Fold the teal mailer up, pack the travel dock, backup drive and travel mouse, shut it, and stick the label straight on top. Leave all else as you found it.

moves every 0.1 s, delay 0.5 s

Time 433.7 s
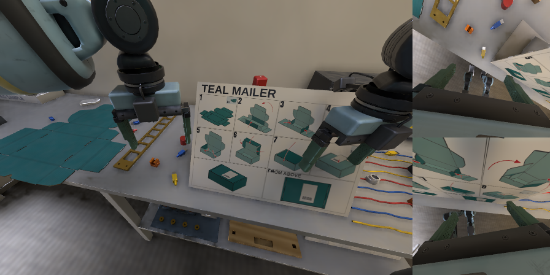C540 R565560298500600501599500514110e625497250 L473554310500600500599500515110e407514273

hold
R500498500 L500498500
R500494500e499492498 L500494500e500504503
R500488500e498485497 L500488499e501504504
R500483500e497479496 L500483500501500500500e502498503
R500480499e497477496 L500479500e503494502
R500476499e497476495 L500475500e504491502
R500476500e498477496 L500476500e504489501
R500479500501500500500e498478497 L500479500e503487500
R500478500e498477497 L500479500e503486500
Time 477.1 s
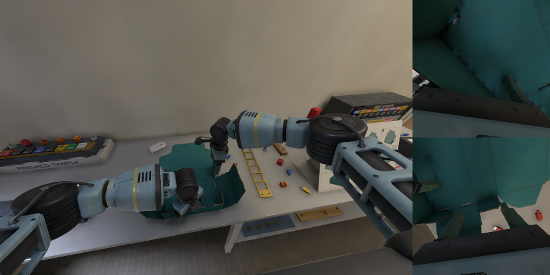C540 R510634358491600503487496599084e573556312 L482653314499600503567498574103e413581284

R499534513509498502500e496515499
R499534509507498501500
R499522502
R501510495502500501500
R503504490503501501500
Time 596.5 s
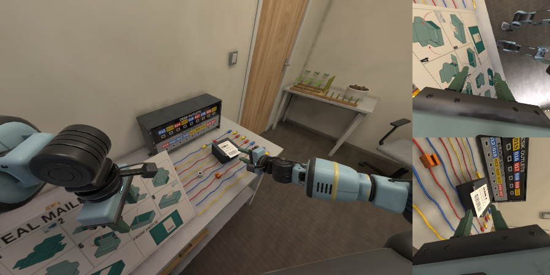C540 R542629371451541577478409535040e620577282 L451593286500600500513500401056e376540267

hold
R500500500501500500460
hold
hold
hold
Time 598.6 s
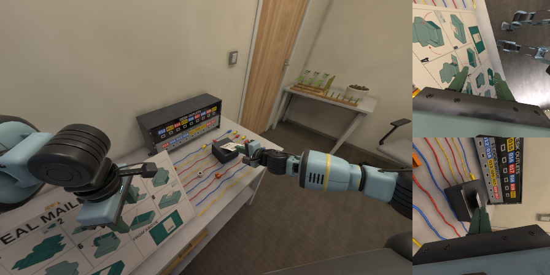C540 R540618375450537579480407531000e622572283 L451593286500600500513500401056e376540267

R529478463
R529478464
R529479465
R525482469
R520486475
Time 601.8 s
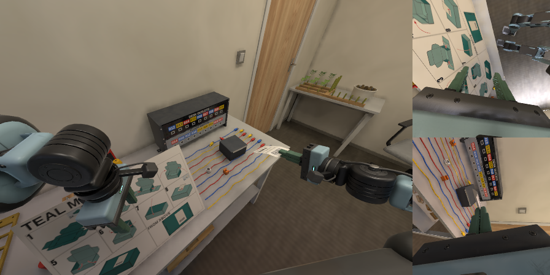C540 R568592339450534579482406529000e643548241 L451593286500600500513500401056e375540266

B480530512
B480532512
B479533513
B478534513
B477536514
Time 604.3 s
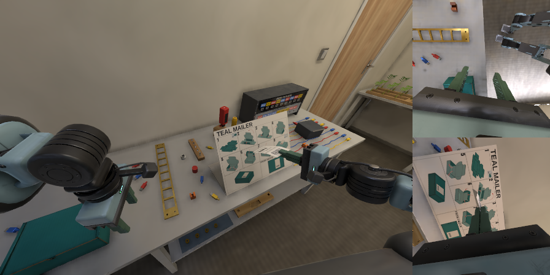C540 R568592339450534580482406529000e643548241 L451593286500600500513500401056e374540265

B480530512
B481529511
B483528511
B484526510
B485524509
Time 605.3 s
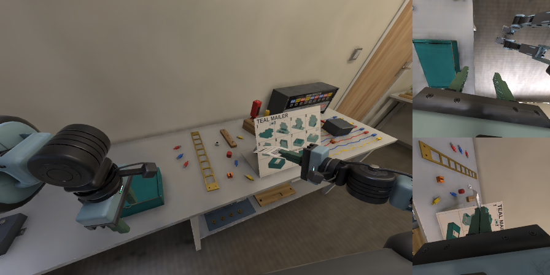C540 R568592339450534580482406529000e644548241 L451593286500600500513500401056e375540265

B492512505
B494510504
B496508503
B497505502
B498502501
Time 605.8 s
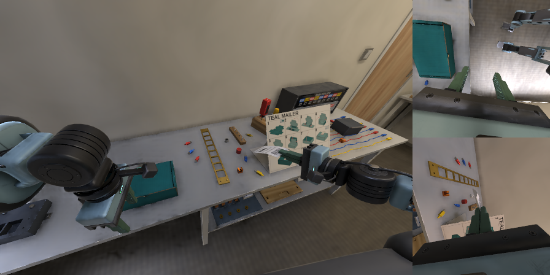C540 R568592339450534580482406529000e644548242 L451593286500600500513500401056e375540266

hold
hold
hold
hold
hold
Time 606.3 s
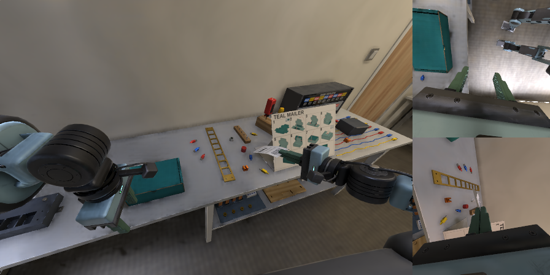C540 R568592339450534580482406529000e645548242 L451593286500600500513500401056e376540267

hold
R484503499500501500500 L496504511500492499500
R467506499500502500500 L491508522500484498500
R455508499500503500500 L488510526499481497500
R451509499500504500500 L489510526499481497468
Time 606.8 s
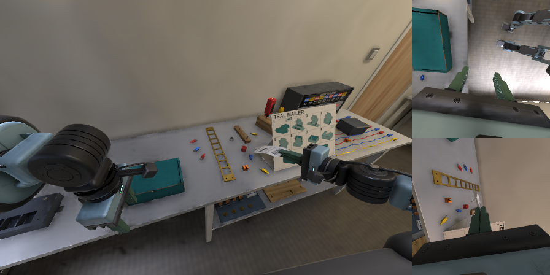C540 R568593339450534579482406529000e645548242 L451593286500600500513500401056e376540267

R449509497501504500500 L490510526499481497500
R449509497501503500500 L490509526500481497500
R449509498500503500500e467533547 L489509526499481497500
R449509498500504500500e460532547 L489510526499481497500
R449509499501504500500 L489510526499481497500
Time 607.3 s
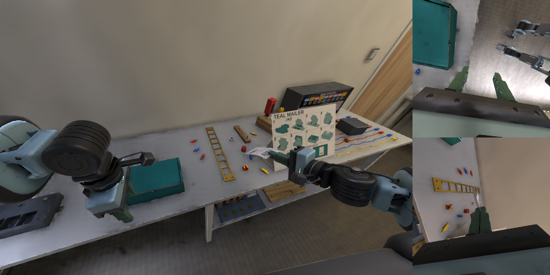C540 R554595339453534581483406529000e641557256 L447596295503600500535499406056e374544265

R449510499501503500500 L489510525498481497500e502503502
R449509498501503500500 L490509526498481497500
R449509498501504501500 L490509526498481498500
R449510498500504501500e443525523 L489510525498481498500
R449509498500503500500e442520519 L490509526498481497500
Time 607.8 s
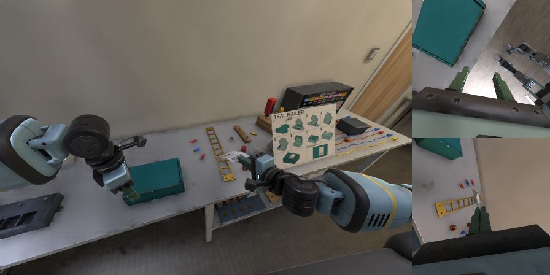C540 R526600338458533585485406529000e622576281 L441601309509600500565494424041e374547264

R449508498501503500500e442518513 L490509526498481497500
R449509498501503501500e442517508 L489510526497482497500
R449509498501503501500e442514504 L489510526497482497500
R449510498501503500500e443512500 L490510525497481498500
R449509498501503500500e443508496 L489508526497481498500
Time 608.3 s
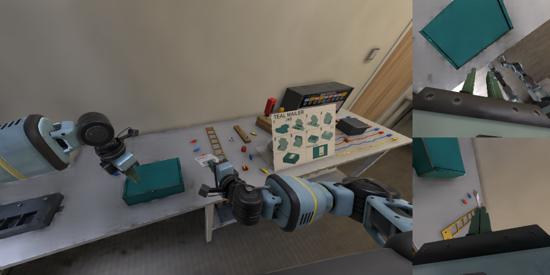C540 R498605337464532588488405529000e592590295 L435607323514599500587488453024e376550267

R449509497501503501500e444506493 L489510526496481497500
R451509498501503501500e447503490 L489510526496481497500
R455509498501503501500e451501489 L490510525496482498500
R463506499501502501500 L491508524497483498500
R473505499 L492509521497485498500
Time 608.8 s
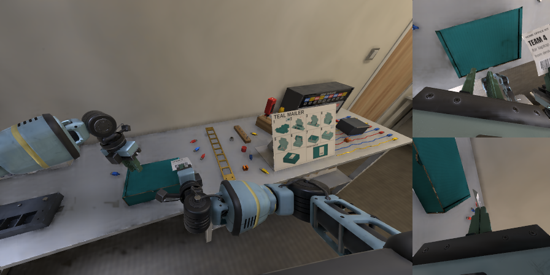C540 R470610337469530590490405528000e561597296 L430611337519598500597481487024e381553272

R486502500500501500500 L495504513498491499500
hold
R500500499 L500500500
R500500499500499500500
hold
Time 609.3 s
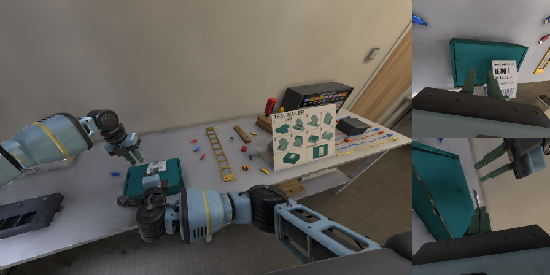C540 R447615336473528592493404527000e537598291 L424617351524597499595476521024e389557278

hold
R499517502 L515507505499500503500
R498533503 L529515508498499507500
R499534501 L533523508498500507500
R500523499 L525525506499500505500
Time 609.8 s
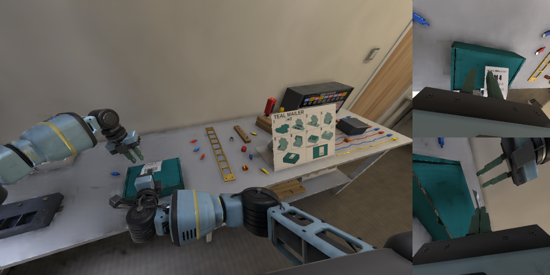C540 R444615336474528592493404527000e535598290 L423617353525597500593476526024e390557279

R500516497498500499500 L513524501499500503500e516508507
R501511497496500499500 L504520499e507506502
R501506499 L501516499
L501514500
R500500500 L500509500
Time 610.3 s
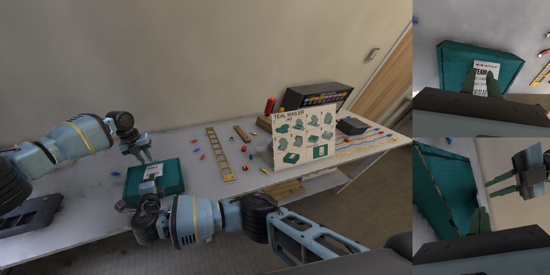C540 R444626336474528592493404527000e534602286 L434624356517598497595484527024e401560285

R500500500500500500514 L500509500
R500499499
R501496496
R505496485e505501501
R508498477
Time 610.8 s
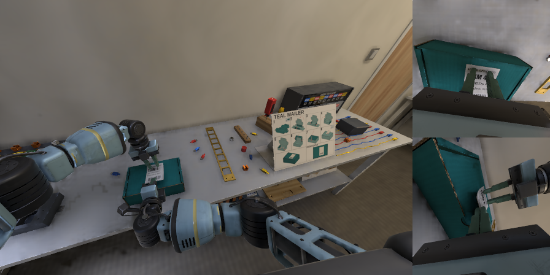C540 R444630336474531592492405529000e534603286 L436632356515599497595486528024e404563286

R507504475
R506512478
R503519490
R500521502 L501509499
R498516508 L502509493
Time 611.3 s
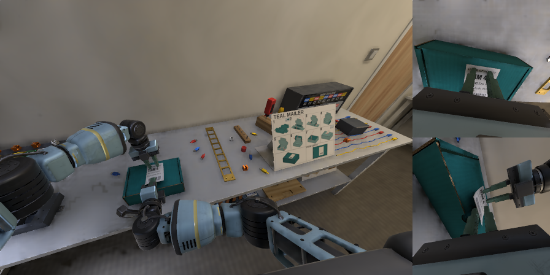C540 R445629332474531592492405529014e536604286 L436632356514599497595487528024e404563286

R497507509 L505509485
R498501506 L507509478
L509510470
L510510468497500498500
L510509468
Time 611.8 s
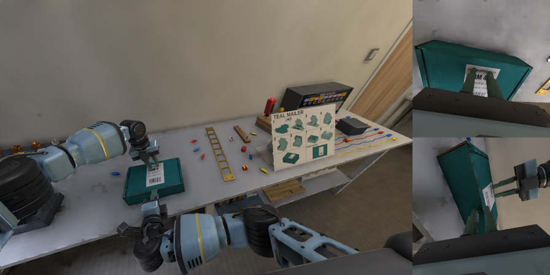C540 R447637325474531592492405529014e537608282 L436632356514599497595487528024e403562286

L509509469e484501490
L509509470e486500491
L508509472
L507509476
L505508484
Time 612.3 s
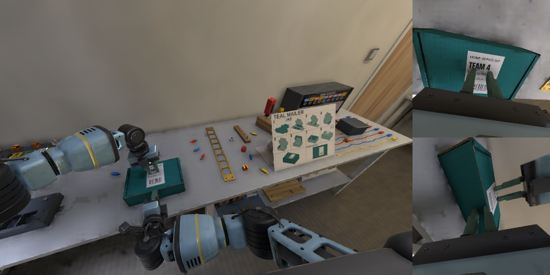C540 R447638325474531591492405530014e537608282 L439632346514599500595487527024e393562280

L503508490
hold
hold
R500499499 L501500495
R502497494 L499492497498500498516
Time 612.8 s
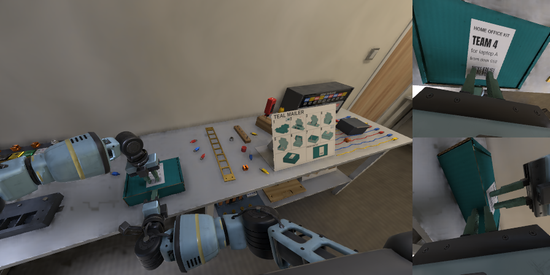C540 R447638325474531592492405530014e537608282 L442632335514599500595487526024e388561277

R504493489e503498502 L487479500501499497500
R505487487499500500526 L474467502503499497500
R511482490498500499500 L468462502504499496500
R518480493496500499500 L467464502504499496500
R522477495495500499500 L472467502504500496500
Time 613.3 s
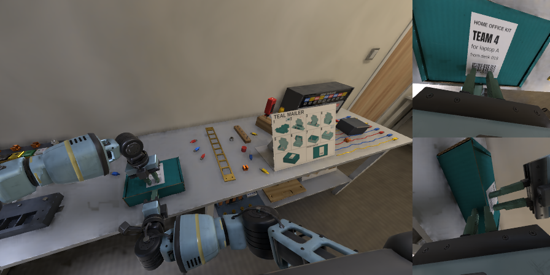C540 R447638324474531592492405530014e537608281 L442632334515599497595487527024e387560276

R522476495495500498500 L478475501503500497500e486488486
R519479496496500498500 L488487501
R515484497497500499500 L496496501
R509491499 L500500500500500500500
hold
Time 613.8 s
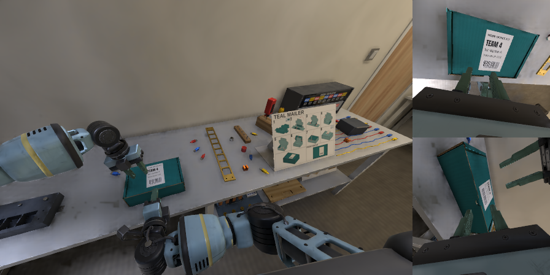C540 R453629320474535590491406533040e544607285 L428615335521598505594478527040e375553266

L500501500
hold
hold
hold
hold
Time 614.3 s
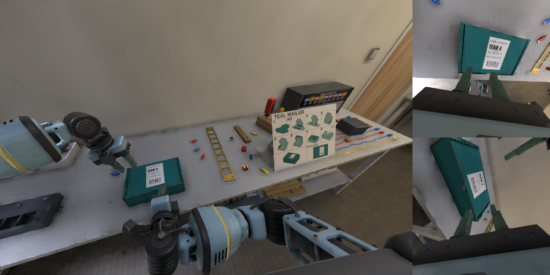C540 R461620317474540588489409539040e549606288 L424609335523597507593476527040e373551264

hold
hold
hold
hold
hold
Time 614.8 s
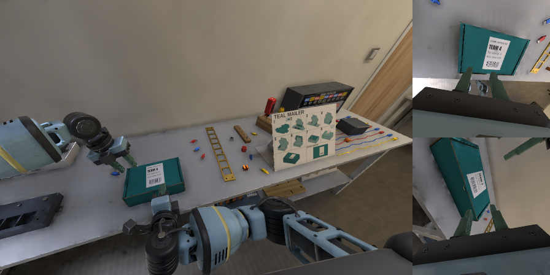C540 R461620318475540588489408539040e549606288 L424609335523597507593476527040e373551264

hold
hold
hold
hold
hold
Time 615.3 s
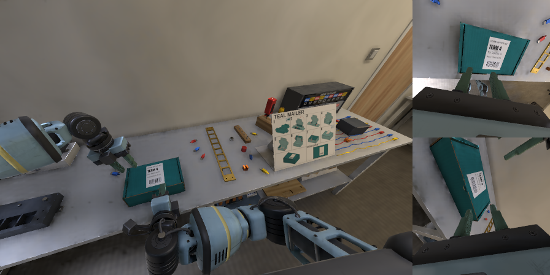C540 R461620318475540588489408539040e549606288 L424609335523597507593476527040e373551264

done
